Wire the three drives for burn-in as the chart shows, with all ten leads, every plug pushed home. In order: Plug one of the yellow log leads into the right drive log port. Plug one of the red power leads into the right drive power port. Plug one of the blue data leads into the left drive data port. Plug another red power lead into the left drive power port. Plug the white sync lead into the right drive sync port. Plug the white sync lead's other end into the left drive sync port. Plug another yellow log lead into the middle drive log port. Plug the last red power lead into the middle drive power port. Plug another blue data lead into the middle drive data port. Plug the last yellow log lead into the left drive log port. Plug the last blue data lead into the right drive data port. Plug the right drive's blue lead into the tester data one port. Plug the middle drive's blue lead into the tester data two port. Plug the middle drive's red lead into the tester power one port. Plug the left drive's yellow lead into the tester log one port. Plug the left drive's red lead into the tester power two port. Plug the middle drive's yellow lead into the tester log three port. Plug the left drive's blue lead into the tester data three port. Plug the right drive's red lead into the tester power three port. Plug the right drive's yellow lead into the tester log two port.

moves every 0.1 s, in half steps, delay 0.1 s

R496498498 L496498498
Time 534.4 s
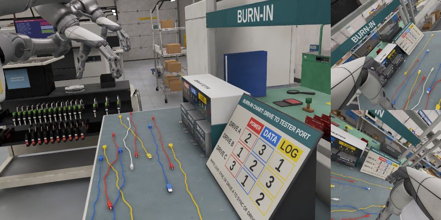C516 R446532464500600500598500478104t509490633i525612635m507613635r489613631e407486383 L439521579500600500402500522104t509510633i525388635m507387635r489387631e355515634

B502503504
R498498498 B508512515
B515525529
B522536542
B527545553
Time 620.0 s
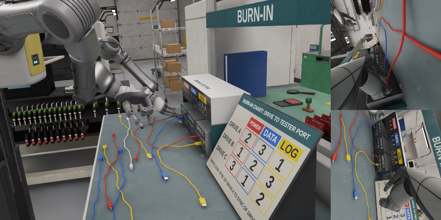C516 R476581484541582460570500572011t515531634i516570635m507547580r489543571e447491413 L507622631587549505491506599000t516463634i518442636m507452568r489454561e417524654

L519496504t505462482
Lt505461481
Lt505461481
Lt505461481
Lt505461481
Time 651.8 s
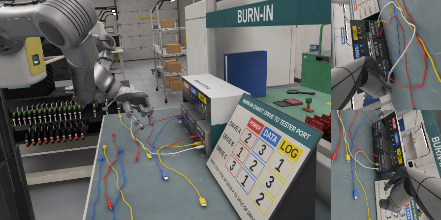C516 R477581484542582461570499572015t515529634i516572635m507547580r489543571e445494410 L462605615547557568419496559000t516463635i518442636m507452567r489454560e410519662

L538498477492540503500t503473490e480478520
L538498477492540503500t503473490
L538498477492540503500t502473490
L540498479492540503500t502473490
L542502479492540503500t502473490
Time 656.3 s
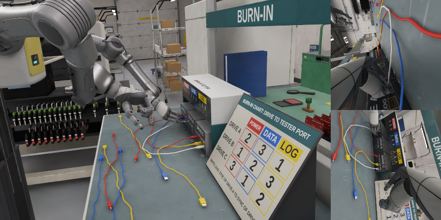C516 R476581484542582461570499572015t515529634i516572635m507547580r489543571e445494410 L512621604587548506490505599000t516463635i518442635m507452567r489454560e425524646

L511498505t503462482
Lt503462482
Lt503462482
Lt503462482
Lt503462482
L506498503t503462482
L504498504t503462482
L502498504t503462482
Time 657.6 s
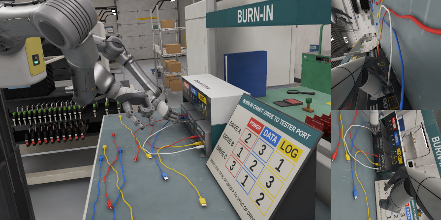C516 R477581484542582461570499572015t515529634i516572635m507547580r489543571e445494410 L512621604587548506490505599001t516463635i520441636m507452567r489454560e425524646

Li500500499
Lt500501500i500500499
Lt499505500i499496499m500500501r500500501
Lt499505499i498493499m500500502r500502505
Lt500502499i498492499m500501507r500501506
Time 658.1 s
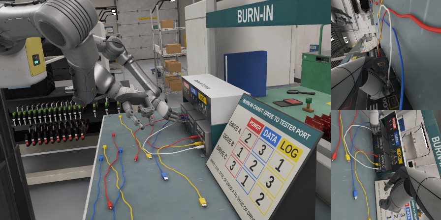C516 R477581484542582461570499572015t515529634i516572635m507547580r489543571e445494410 L512621604587548506490505599004t516466635i518438635m507452567r489454560e425524646

Li499496500m500503507r500501506
L490490499t500498500m500501508r500501506
L481476496i500501501m500499504
L469462496m500499504r500501503
L457452495
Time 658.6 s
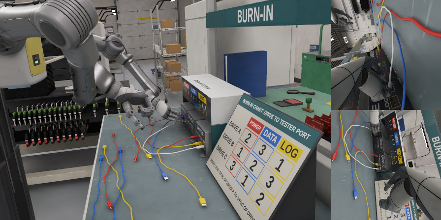C516 R477581484542582461570499572015t515529634i516572635m507547580r489543571e445494410 L511619604587548506490505599008t516467634i516431635m507453577r489456570e424522648

L451450494m500500502r500500501
L455456493m500500502
L469470494
L485486496
hold
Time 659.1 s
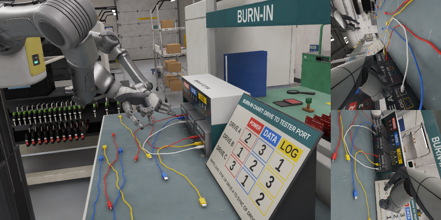C516 R476581484542582461570499572015t515529634i516572635m507547580r489543571e445494410 L500608602587548507490505599008t516467634i517432636m507453580r489456571e416515659

hold
hold
R524502513500504500500 L483482506498496502500t500503500i500497500
R554506528500506500500 L467466514498490504500
R567508538500506500500e538500550 L450448522497486506500e453470544
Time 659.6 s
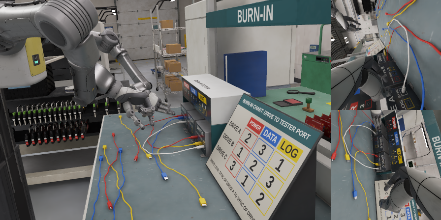C516 R479582485541582460570499571015t515529634i516572635m507547580r489543571e446494411 L499607602587549507489505599008t516467634i517432636m507453580r489456571e415514660

R559510541500508500500e539504554 L439438529495482507500e441462549
R512518555500514500500e545528573 L434428534493478507500
R464528567500520498500 L430428536493476509500
R443528563498520498500 L428436543493474511500
R442524551498516498500 L431448550493470513500
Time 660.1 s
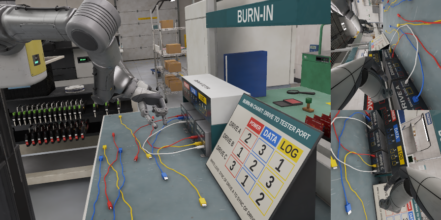C516 R486587498536582456578500563015t515529634i516572635m507547580r489543571e457500427 L484592611580556520471508596012t515470634i517429636m507453580r489456571e398504673

R445522545498514498500e520554570 L442464555491466513500e450454524
R451528542500514500500e516550571 L450478558491466513500e460460517
R466544556500516500500 L457486559494466515500
R482560571498518500500 L459490561494464515500
R490572570498516500500 L465490562494464515500
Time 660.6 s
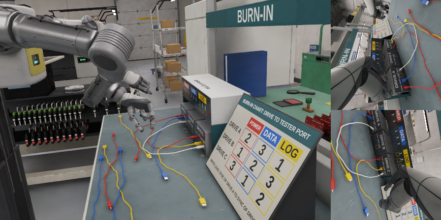C516 R474595511530582450586500551015t515529634i516572635m507547580r489543571e462516447 L469584627564568536444509582012t515470634i517429636m507453580r489456571e383492680

R491576559500514500500e489568580 L471490564494466515500
R491572543500510498500e487556564 L475488561494468515500
R494560533500506498500e485546548 L476490557493468513500
R497548523e488534532 L478490551493470513500
R498534514502502500500 L475492543495474511500
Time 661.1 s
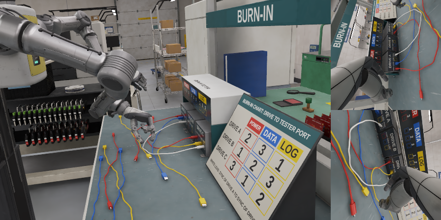C516 R472613526523580445592500540015t515529634i516572635m507547580r489543571e459533466 L460582644541578547421504561012t515470634i517429636m507453580r489456571e374485682

R497518506 L463494530497480508500
L452494520499486506500
L463494508
L484496500500496500500
L498498496500498500500
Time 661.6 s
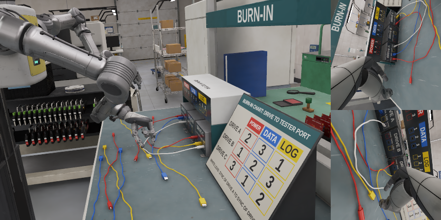C516 R471618528523581446592500539015t515529634i516572635m507547580r489543571e458536469 L451581652528582550412500548012t515470634i517429636m507453580r489456571e366481683

hold
hold
hold
hold
R498498498
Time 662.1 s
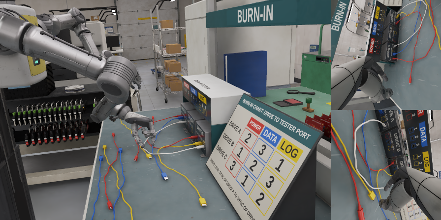C516 R472618528523581446592500539015t515529634i516572635m507547580r489543571e458536469 L451581652527582550412500547012t515470634i517429636m507453580r489456571e367481683

L500498496
hold
hold
hold
R497514494t500501500
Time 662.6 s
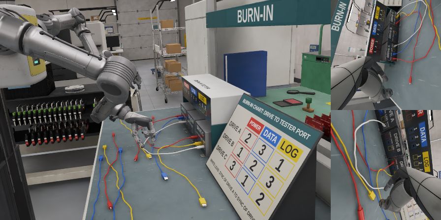C516 R472618528523581446592500539015t515529634i516572635m507547580r489543571e458536469 L451581652527582550412500547012t515470634i517429636m507453580r489456571e367481683

R499530492t501507499i501494499r500500499
R499540492t500502500i500499500r500500501
R499540492502500500500t500504499i500497499r500501500
R497534494t501511497i501490497m500500498r500501498e493514505
R498528496t500501500i500499500m499500501r500500499
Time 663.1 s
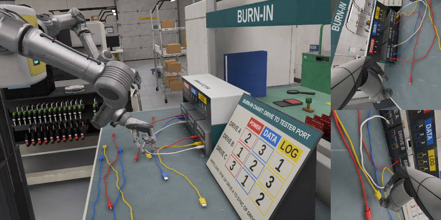C516 R472626527523581446592500539010t516532634i517570635m507547580r489543571e456541469 L451581652527582550412500547012t515470634i517429636m507453580r489456571e367481683

Rt500506499i501495499m500500499r500500499
R498506498t499494502i499506502m500500502r500499502
Rt500504499i500496499m500500499r500500501
Rt500511497i501490497m500500497r500500497
Rt502519494i503482494r500500497
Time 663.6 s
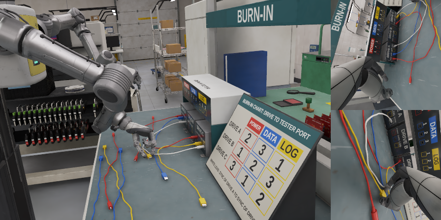C516 R472629527523581446592500539005t516535634i517566634m507547579r489543571e455542470 L451581652527582550412500547012t515470634i517429636m507453580r489456571e367481683

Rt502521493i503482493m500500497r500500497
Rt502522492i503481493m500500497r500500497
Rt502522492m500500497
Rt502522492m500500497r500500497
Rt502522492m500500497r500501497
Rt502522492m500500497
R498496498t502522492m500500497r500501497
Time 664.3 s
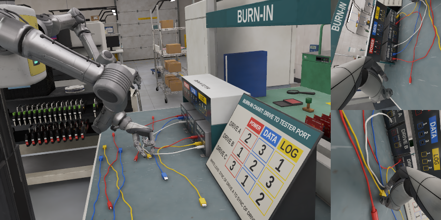C516 R472629527523581446592500539003t516536634i517564634m507548572r489545563e455542470 L451581652527582550412500547012t515470634i517429636m507453580r489456571e367481683

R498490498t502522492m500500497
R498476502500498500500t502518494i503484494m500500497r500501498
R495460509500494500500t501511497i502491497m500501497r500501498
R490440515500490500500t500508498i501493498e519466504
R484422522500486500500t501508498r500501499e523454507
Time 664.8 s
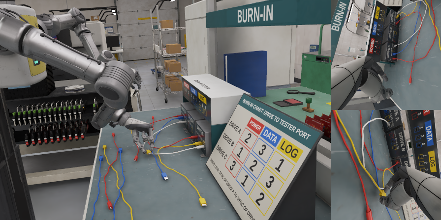C516 R471623528524581447591500542000t517540633i518561633m507548568r489546560e456540469 L451581652527582550412500547012t515470634i517429636m507453580r489456571e367481683

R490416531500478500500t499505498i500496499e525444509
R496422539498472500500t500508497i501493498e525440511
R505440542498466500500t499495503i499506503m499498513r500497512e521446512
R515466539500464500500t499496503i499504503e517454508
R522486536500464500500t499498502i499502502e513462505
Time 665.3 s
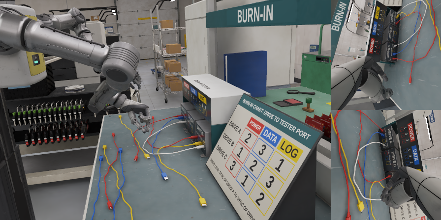C516 R471605539537581454578500563000t517543633i518560634m507546573r489544565e462526471 L451581652527582550412500547012t515470634i517429636m507453580r489456571e367481683

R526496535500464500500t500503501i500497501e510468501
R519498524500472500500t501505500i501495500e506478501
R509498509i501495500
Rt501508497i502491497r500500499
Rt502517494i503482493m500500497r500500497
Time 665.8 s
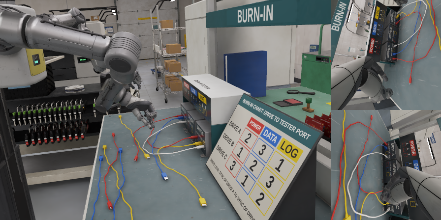C516 R476604545546580462562501578000t517544635i518558636m506547580r489543572e465519472 L451581652527582550412500547012t515470634i517429636m507453580r489456571e367481683

R498498496t502522491i503478490
R497498492500506500500t501514494i502486494
R494498485500514500500t499496499i499503499m500500501r500500501
R489496477500522500500t497483500i497515500m500500503r500500502
R489496471500528500500t497482500i497518500
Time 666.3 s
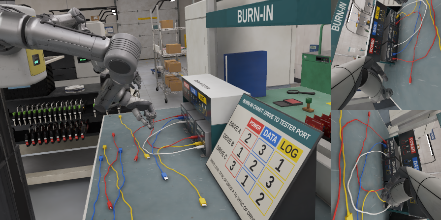C516 R475604543543581460567501574000t518544633i519557635m506547578r489543569e464520471 L451581652527582550412500547012t515470634i517429636m507453580r489456571e367481683

R488496467500534498500i498514501
R486500463500536498500t499494500r500500501e492524503
R485516461500536500500e490530501
R487534461500534500500e484542500
R488548463500528498500t500501500e482546498
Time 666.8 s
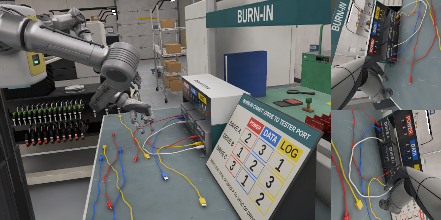C516 R472606534529581449587500550016t515527634i516573636m506547580r489543571e462526470 L451581652527582550412500547012t515470634i517429636m507453580r489456571e367481683

R488552469500522498500
R491546477500514500500
R494534485500508500500
R495520491
hold
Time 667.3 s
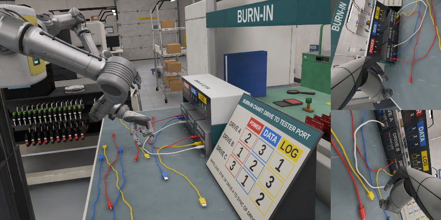C516 R470618528521581445593500536016t515528634i516573636m506547580r489543571e458537469 L451581652527582550412500547012t515470634i517429636m507453580r489456571e367481683

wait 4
R500498496
hold
hold
hold
R496514496
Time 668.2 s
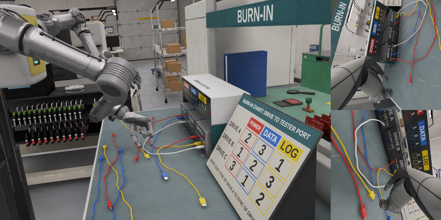C516 R470618528522581445593500537016t515528634i516573636m506547580r489543571e457537469 L451581652527582550412500547012t515470634i517429636m507453580r489456571e367481683

R496532496
R496540496e489520511
R498538498e491516511
R498534498e491516509
R498528498e491516507
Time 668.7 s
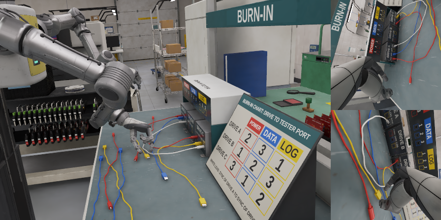C516 R469626528521581445593500537016t515528634i516573636m506547580r489543571e455541471 L451581652527582550412500547012t515470634i517429636m507453580r489456571e367481683

R498514496e495508505
R498504496
hold
Ri500497500
Rt500503501i500494500
Ri501493500
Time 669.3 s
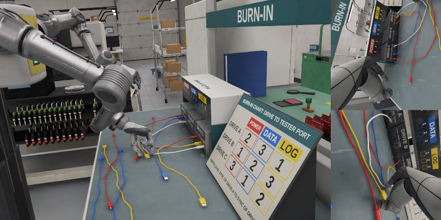C516 R469629528522581445593500537015t515528634i516573636m506547580r489543571e454543471 L451581652527582550412500547012t515470634i517429636m507453580r489456571e367481683

Rt501504500i501492499
Rt501506500i501491499
Rt501506500i501491499
hold
Ri501492499
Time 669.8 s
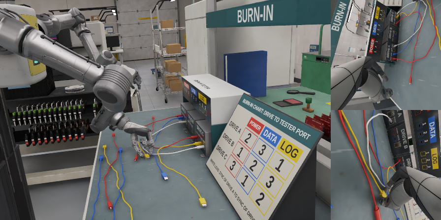C516 R469629528522581445593499537006t516535635i516567636m506547580r489543571e454543471 L451581652527582550412500547012t515470634i517429636m507453580r489456571e367481683

Rt501508497i502489496m500500499r500500499
Rt502517494i504480493m500500497r500500497
Rt503525490i505474488m500500496
Rt502524491i504475490r500500497
Rt502524491i504475489m500500497r500500497
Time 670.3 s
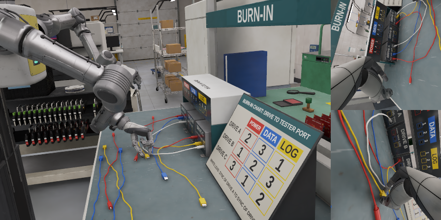C516 R469629528522581445593499537003t516537634i517564636m507547577r489543569e454543471 L451581652527582550412500547012t515470634i517429636m507453580r489456571e367481683

Rt503524491m500500497r500500497
Rt502524491m500500497r500500497
Rt502524491i501475489m500500497r500501497
Rt502524491m500500497r500501497
Rt502524491m500500497r500501497
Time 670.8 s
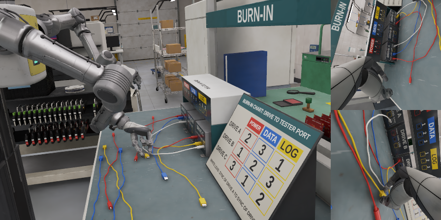C516 R469629528522581446593499537003t516536634i519563636m507547573r489544565e454543471 L451581652527582550412500547012t515470634i517429636m507453580r489456571e367481683

Rt502524491m500500497r500501497
Rt501524491m500501497
Rt501524491r500501499
Rt500524491r500502499
R498498496t500524491m500501499
R498490496t499524491
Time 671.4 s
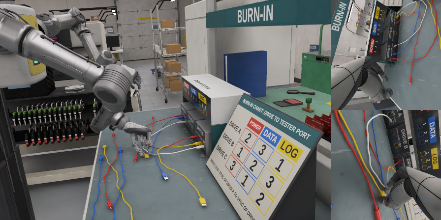C516 R469629528522581445593500537003t516536634i517563636m507548568r489546561e454543471 L451581652527582550412500547012t515470634i517429636m507453580r489456571e367481683

R496474500500498500500t499524491i505475489
R493458509500494500500t497517494i503481493
R490438519500488500500t496511496i502488496e519466508
R487420528500484500500t496512496e525452509
R490414533500478500500t496515495i503485495e527444511
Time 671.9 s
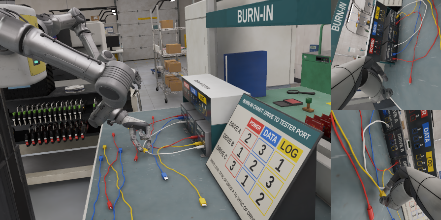C516 R468621530524581447591500541004t516535634i517563636m507549568r489547560e457539471 L451581652527582550412500547012t515470634i517429636m507453580r489456571e367481683

R498422538500470500500t496518494i503483493e525440511
R509444539498464500500t496520493i503480492e523444509
R518470536498464500500t496522492i503478491e517454508
R524490535500464500500t496525491i504476490e514460502
R528496535502462500500t496526490i505475489
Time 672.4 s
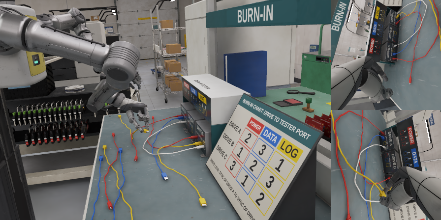C516 R470605540538581454577500564004t516535634i517562635m507549568r489547560e463525473 L451581652527582550412500547012t515470634i517429636m507453580r489456571e367481683

R528498533502462500500t495526490
R528498533500462500500t495526490i501478490
R528498533500462502500t494525490i504476489
R530498533502462502500t494525490e507468495
R530498533502462502500t494525490e507468495
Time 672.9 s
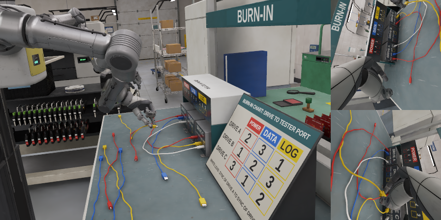C516 R478604551551580469551501586004t516535634i518562635m507549567r489547560e465517473 L451581652527582550412500547012t515470634i517429636m507453580r489456571e367481683

R530498533502462500500t494525490i502477490e505476493
R532502532502462502500t493525490e503486492
R534504532502462502500t493525491e502492496
R544518531502462502500t493525491i505475489e499506494
R556538530502462502500t493525490e494534497
